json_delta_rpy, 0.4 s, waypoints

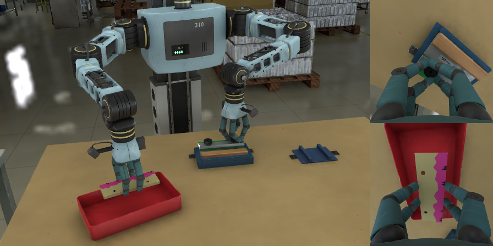R 597 -353 866, 0 0 -100, -100 -9 0, 43, tips 18 -30 131, 19 30 131, -19 30 131, -19 -30 131. L 429 35 841, 0 1 -100, 39 -92 -1, 0, tips 20 1 128, 19 -11 131, -19 -1 128, -19 10 132. Base. Camera 1438 -458 1412, -87 28 -42, 32 94 -5

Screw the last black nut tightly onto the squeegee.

{"right": {"position": {"x": 1.8, "y": 4.3, "z": -24.5}, "rotation": {"roll": 0.1, "pitch": 0.1, "yaw": -4.5}, "grip": 0.25, "thumb": {"thumb_x": 0.0, "thumb_y": 13.3, "thumb_z": -2.5}, "index": {"index_x": 0.0, "index_y": -23.8, "index_z": -7.8}, "middle": {"middle_x": 0.0, "middle_y": -23.7, "middle_z": -6.7}, "ring": {"ring_x": 0.0, "ring_y": 22.6, "ring_z": -6.5}}, "left": {"position": {"x": 0.8, "y": 0.0, "z": 0.5}, "rotation": {"roll": 0.0, "pitch": 0.0, "yaw": -0.2}, "thumb": {"thumb_x": -1.0, "thumb_y": 9.5, "thumb_z": 1.5}, "index": {"index_x": 0.0, "index_y": 1.1, "index_z": -1.9}, "middle": {"middle_x": 0.0, "middle_y": -7.4, "middle_z": 0.4}, "ring": {"ring_x": 0.0, "ring_y": -2.8, "ring_z": -3.4}}}
